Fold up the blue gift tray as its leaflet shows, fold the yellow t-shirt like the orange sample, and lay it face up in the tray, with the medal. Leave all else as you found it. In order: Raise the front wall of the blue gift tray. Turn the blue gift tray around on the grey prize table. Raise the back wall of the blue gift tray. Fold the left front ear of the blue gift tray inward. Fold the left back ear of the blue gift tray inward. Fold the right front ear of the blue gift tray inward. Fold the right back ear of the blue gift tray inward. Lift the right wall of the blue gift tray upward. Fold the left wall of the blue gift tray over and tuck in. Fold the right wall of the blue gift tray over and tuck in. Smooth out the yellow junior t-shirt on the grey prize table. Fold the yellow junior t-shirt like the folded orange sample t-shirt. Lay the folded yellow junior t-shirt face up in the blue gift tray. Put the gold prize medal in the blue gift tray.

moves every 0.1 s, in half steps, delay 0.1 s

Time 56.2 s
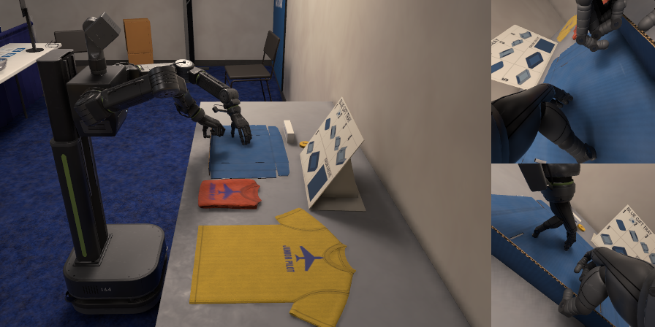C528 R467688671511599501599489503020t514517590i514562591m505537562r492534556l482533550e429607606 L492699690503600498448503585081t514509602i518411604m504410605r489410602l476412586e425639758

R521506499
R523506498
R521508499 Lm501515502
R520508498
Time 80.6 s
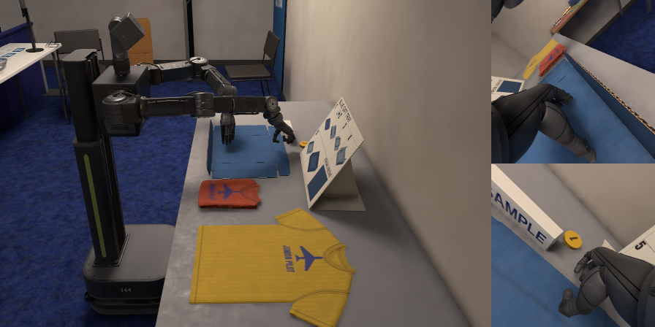C528 R540695670488599499599512505020t514517590i514562591m505537562r492534556l482533550e458637630 L476694682499600500496500600081t512510603i518411604m503411605r489410602l476412586e441638768

R497526497e494526513 L498518499
Re498516509
hold
hold
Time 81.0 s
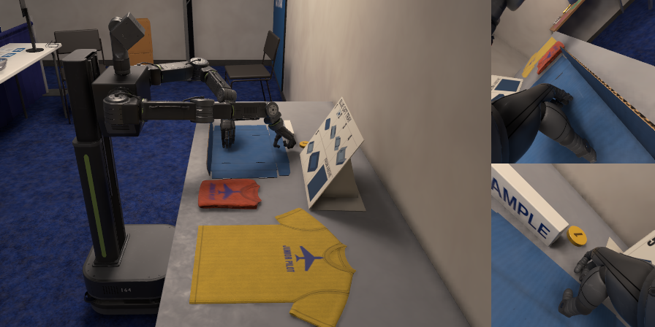C528 R541700669488599499599512505020t514517590i514562591m505537562r492534556l482533550e457642632 L476697682500600500496500600081t512510603i518411604m503411605r489410602l476412586e441639768

hold
L498500499
L497506497
L497510497
L498514499
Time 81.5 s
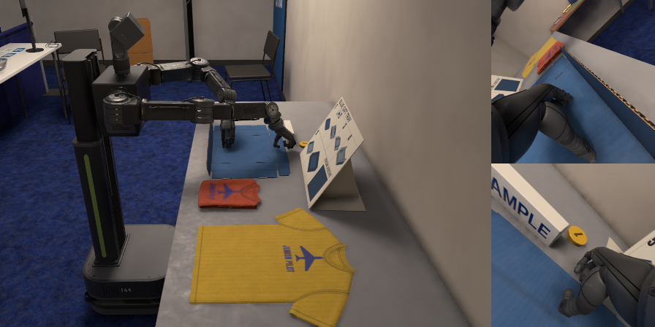C528 R541701669488599499599512505020t514517590i514562591m505537562r492534556l482533550e457643632 L476698682500600500496500600081t512510603i518411604m503411605r489410602l476412586e441639768

L497518500
L498518499
L498518499
Lm500500502
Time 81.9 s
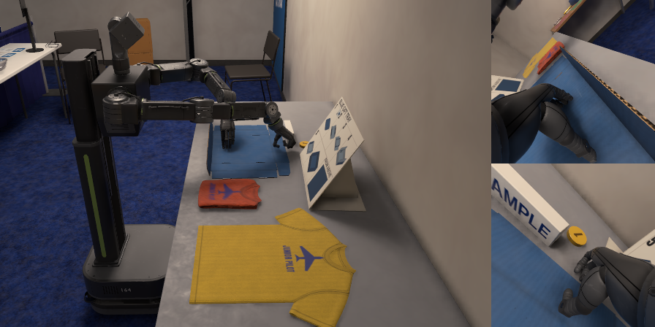C528 R540700669488599499599512505020t514517590i514562591m505537562r492534556l482533550e457643632 L476699682501600499496502600081t512511603i518411604m503410604r489410602l476412586e441640769

hold
L498518499
hold
Lt501499500m500499502
L498520499506500502500m500499503
hold
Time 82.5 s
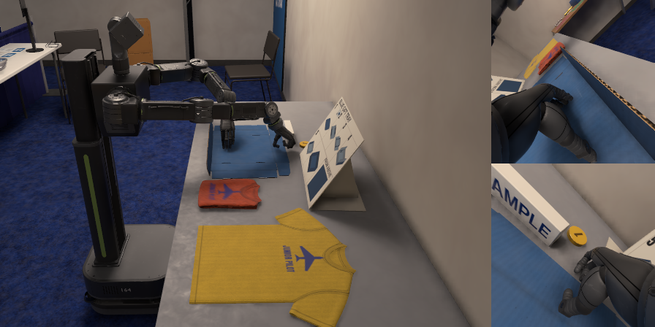C528 R540700669488599499599512505020t514517590i514562591m505537562r492534556l482533550e457643632 L476699682501600498496503600081t513511603i518411604m504411604r489410602l476412586e440640769

Lm499499503
L498520499
hold
Lt500498501
hold
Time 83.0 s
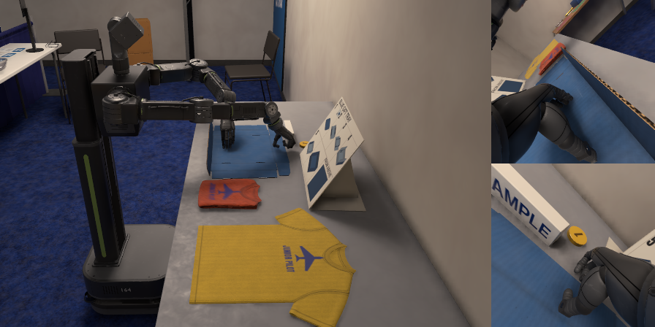C528 R540700669488599499599512505020t514517590i514562591m505537562r492534556l482533550e457643632 L476699682501600496495504600081t513511603i518411604m504411605r489410602l476412586e440641769

hold
Lm498498501
R500502497
L497520497
R500504497 Lt501498500
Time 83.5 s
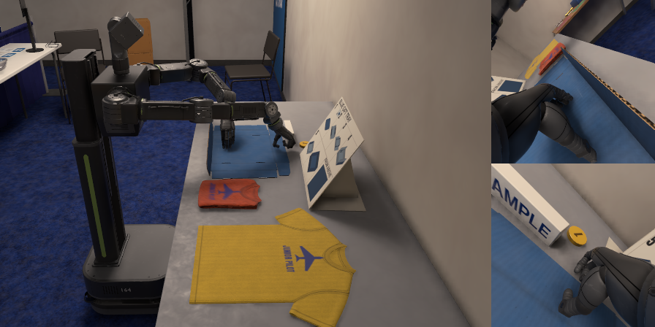C528 R540700669488599499599512505020t514517590i514562591m505537562r492534556l482533550e457643632 L476699682501600497495503600081t513511603i518411604m504411605r489410602l476412586e440641769

R500504497
hold
R498504499 Lt501497501
Lt501496501
